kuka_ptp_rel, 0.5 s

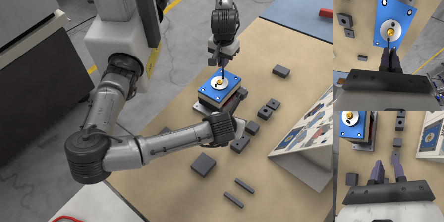R joints -21 114 18 119 143 -48 122, 430 -304 179, 16 63 -76, 97 -24 0, 26. L joints 134 5 -113 108 131 -64 150, 373 -60 196, 0 0 -100, -91 40 0, 4. Torso joints 242. Base. Camera 459 -827 967, -25 55 -80, 96 22 -15

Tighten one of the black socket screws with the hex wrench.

L: PTP_REL {A1 -0.64, A2 -0.37, A3 -0.57, A4 0.51, A5 -0.87, A6 1.06, A7 0.61}
L: GRIP(0.0)
